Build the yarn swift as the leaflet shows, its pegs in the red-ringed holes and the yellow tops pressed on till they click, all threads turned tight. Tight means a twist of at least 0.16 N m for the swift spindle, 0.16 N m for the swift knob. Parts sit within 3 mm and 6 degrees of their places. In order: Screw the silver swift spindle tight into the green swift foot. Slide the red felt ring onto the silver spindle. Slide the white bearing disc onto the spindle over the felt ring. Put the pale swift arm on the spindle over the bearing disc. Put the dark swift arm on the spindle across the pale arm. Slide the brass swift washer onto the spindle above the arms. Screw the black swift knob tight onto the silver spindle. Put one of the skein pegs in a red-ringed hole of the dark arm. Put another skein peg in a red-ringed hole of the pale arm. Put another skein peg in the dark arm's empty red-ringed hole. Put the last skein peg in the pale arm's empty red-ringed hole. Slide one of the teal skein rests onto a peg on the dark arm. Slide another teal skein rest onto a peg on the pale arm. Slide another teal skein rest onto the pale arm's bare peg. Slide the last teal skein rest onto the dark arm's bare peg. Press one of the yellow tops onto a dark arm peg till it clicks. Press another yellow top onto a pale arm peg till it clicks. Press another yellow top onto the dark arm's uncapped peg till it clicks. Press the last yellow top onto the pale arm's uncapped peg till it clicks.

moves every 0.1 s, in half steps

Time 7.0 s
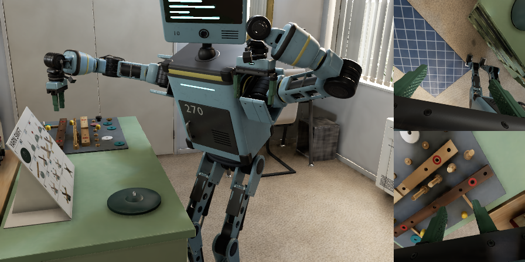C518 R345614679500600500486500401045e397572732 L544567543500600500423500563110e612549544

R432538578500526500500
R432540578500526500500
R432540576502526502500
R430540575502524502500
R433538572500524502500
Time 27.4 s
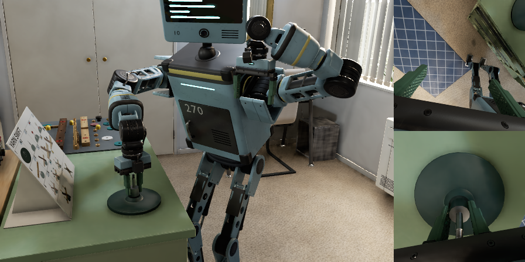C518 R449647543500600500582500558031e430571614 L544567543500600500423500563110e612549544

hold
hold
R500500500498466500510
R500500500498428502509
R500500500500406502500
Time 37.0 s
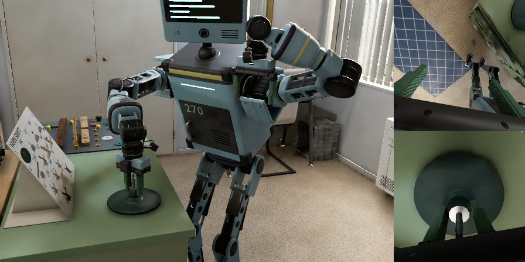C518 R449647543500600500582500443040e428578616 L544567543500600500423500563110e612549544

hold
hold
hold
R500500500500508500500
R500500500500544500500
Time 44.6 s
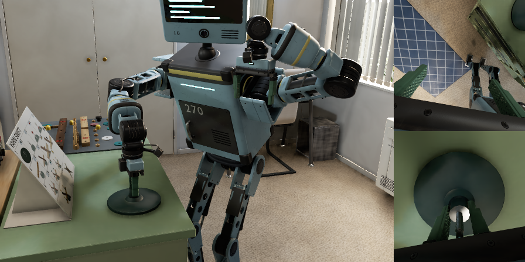C518 R449648543500600500525500403031e428578615 L544567543500600500423500563110e612549544

R500500500498608498500e498490502
R500500500498608500500
R500500500498608500500
R500500500498606500500
R500500500498606500500
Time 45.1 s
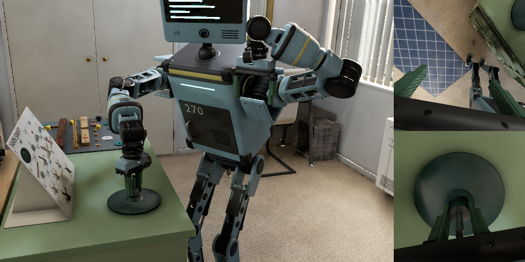C518 R449648543500600501432500426031e429577615 L544567543500600500423500563110e612549544

R500500500498606500500
R500500500498606500500
R500500500498606500500
R500500500498606500500
R500500500498606500500
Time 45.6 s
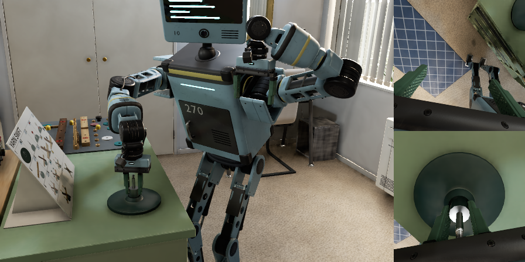C518 R449648543500600500401500516031e429576615 L544567543500600500423500563110e612549544

R500500500498606500500e500488500
R500500500498608500500
R500500500498606500500
R500500500498606500500
R500500500498608500500
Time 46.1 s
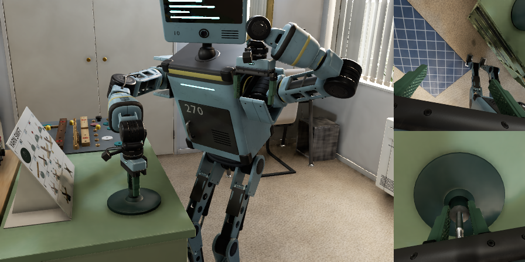C518 R449648543500600500450499586031e429574615 L544567543500600500423500563110e612549544

R500500500498608500500
R500500500498604500500
R500500500498590500500
R500500500496570499500
R500500500496552499500
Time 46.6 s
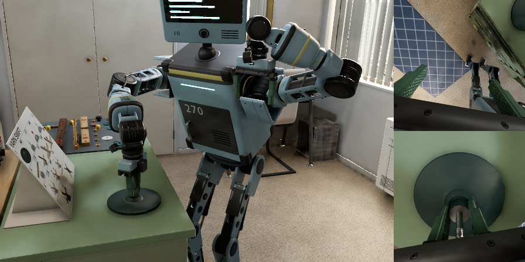C518 R449648543500600501537499593031e430573614 L544567543500600500423500563110e612549544

R500500500498538500500
R500500500498522500500
hold
hold
R500500500500502502513
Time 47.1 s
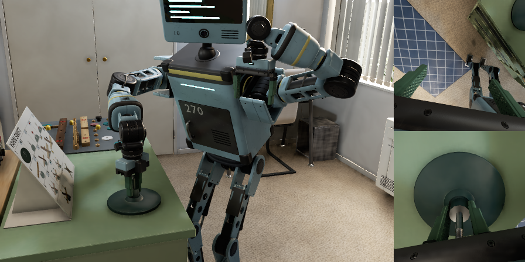C518 R449648543500600500556500583031e429573615 L544567543500600500423500563110e612549544

hold
hold
hold
R500498500
R500486500
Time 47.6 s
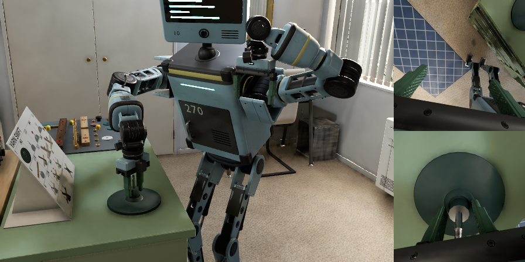C518 R449647543499600500557500582044e430573615 L544567543500600500423500563110e612549544

R500468500
R500442500
R500424500
R499418504
R498428510e492454513
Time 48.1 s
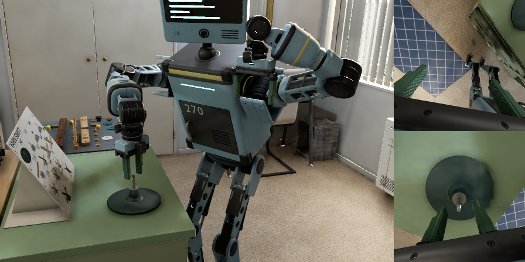C518 R449632543499600500557501582044e428564616 L544567543500600500423500563110e612549544

R490454523500498498500e476462522
R479480541500496500513
R466498565500492500500
R457502584500490500500
R453508595500490500500
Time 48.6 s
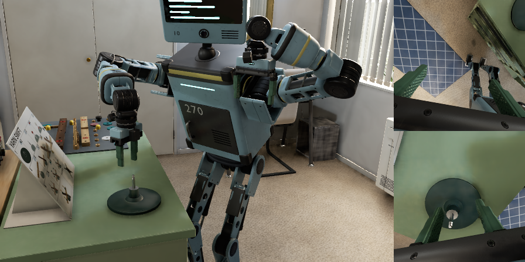C518 R442626557499600499553501585057e415555627 L544567543500600500423499563110e612549544

R455508598502490498500
R455508598502490498500
R455508598502490500500
R454508600502490500500
R454506600500490500500e452492593
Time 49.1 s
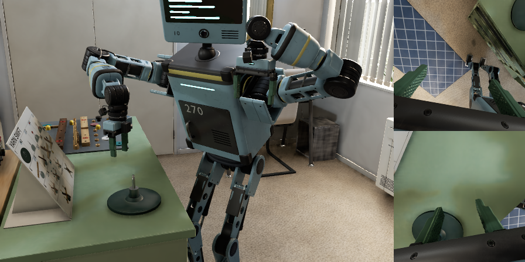C518 R430628583500600499545501589057e398553650 L544567543500600500423499563110e612549544

R454508600500490500500e457496596
R456508600502490500500e463502599
R456508600502492500500e471506600 Le502498502
R457508598502492500500
R458508600502490500500
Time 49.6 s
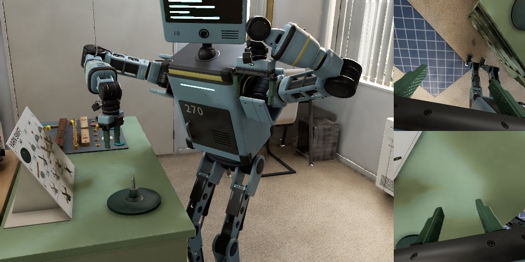C518 R417631613500600499536501593057e388554678 L544567543500600500423500563110e612549545

R458506600500490500500
R458508600502490500500
R458508600502490500500e508530619
R458506600502490500500e518538621
R460508603502490500500e527554624
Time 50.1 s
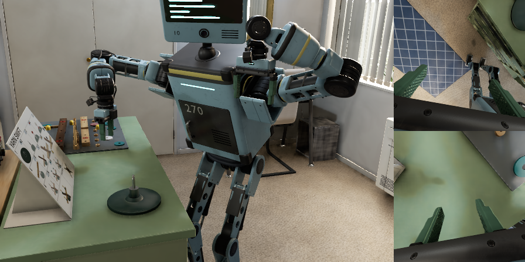C518 R407632640500600499527501596057e389562711 L544567543500600500423499563110e612548545

R462508603502490500500e540564623
R460508603502490500500
R460506603502490500500
R460506601500490502500
R462508603502490502500
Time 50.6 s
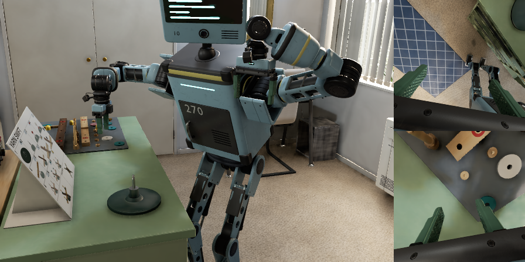C518 R397634667500600499517501599057e404580742 L544567543500600500423499563110e612549545

R462508603502492500500
R462506603502492500500
R462508605502490500500e582544555
R462508603502490500500
R464508603502490500500e567506538
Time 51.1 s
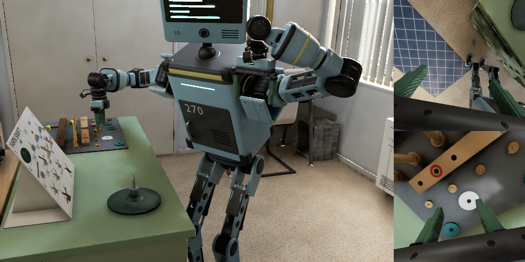C518 R387636695501600499508501600057e426592758 L544567543500600500423500563110e612548545

R464508605502490502500
R466506604502490502500
R466506604502490500500e549504521
R466506604502490500500e540504515
R466508604500490500500e532500512
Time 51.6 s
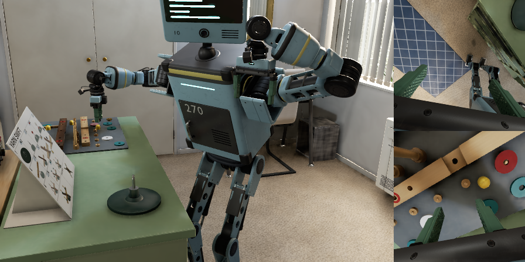C518 R378638723500600500499500600057e441592765 L544567543500600500423500563110e612548545

R468508602500490500500e525500508
R471506597502492500500e521498508
R475506587502492502500e513498504
R480510568502494502500e510496504
R486512548500496500500e502500500
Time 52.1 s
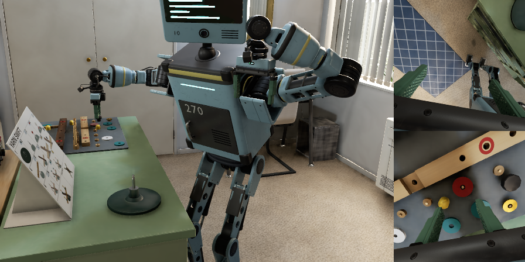C518 R372641746500600500492500600057e446592767 L544567543500600500423500563110e612548545

R492518525
R497520508502498500500
R500514502
hold
R500500500
hold
R498502500
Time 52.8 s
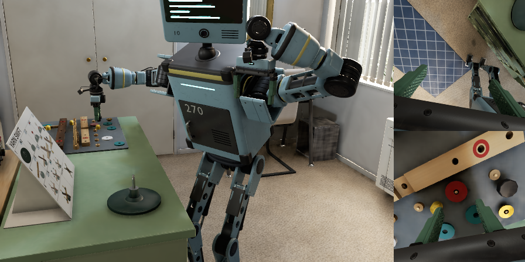C518 R371644748500600500491500600057e446592767 L544567543500600500423500563110e612549545

R490510498
R482522497
R479532494
R478536496e479512490
R486530498
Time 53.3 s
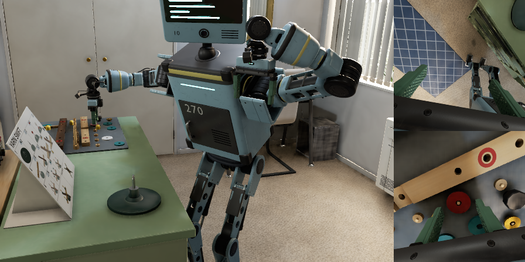C518 R367650747500600500491500600057e442593765 L544567543500600500423500563110e612549545

R494522499500500502475
R500512500
hold
hold
hold
hold
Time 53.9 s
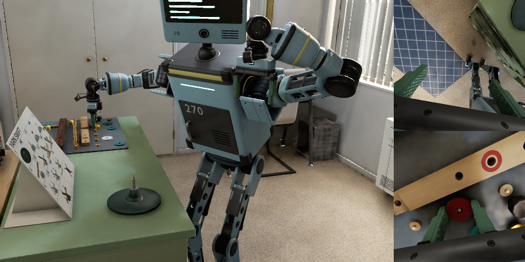C518 R367653747499600500491500600042e441594765 L544567543500600500423500563110e612549545

hold
R500486500
R500468498
R504458490
R508458477500498498500e496496499
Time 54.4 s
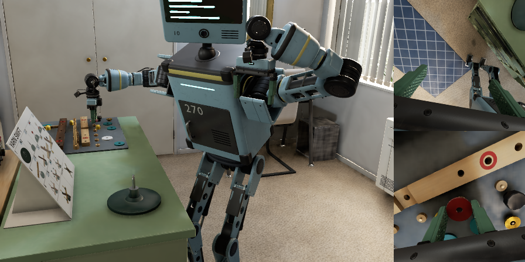C518 R367647746499600500491500600042e441592766 L544567543500600500423500563110e612549545

R516470452500496498500
R523484427498492500500
R532492410500490500500e492502497
R536490399500490500500e485504493
R536490395498492500500e479500492
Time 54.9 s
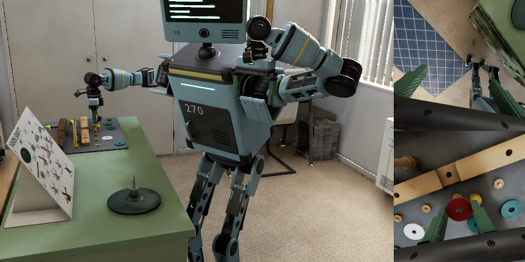C518 R374642724499600501483499599042e440592765 L544567543500600500423500563110e612548545

R536490395498490500500e469496489
R538492397498490498500e462494485
R540490395498490498500e451492477
R540490395500490500500e446488474
R540490395500490500500e438482469
